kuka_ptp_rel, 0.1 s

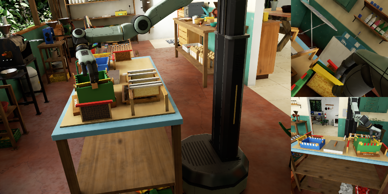R joints -10 57 35 50 -94 -91, 712 288 1023, -5 22 -97, -24 95 22, 13, tips 20 39 148, 30 72 150, 8 71 149, -14 52 67. Torso joints 722. Base. Camera 537 1425 1403, -6 -91 -40, -99 10 -8

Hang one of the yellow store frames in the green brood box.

PTP_REL {A1 0.04, A2 0.11, A3 -0.52, A4 -0.01, A5 0.23, A6 -0.34}
GRIP(0.4)
SET_thumb({thumb_x -0.7, thumb_y -6.0, thumb_z 2.0})
SET_index({index_x 0.5, index_y 2.2, index_z 1.0})
SET_middle({middle_x 0.3, middle_y 3.9, middle_z 1.8})
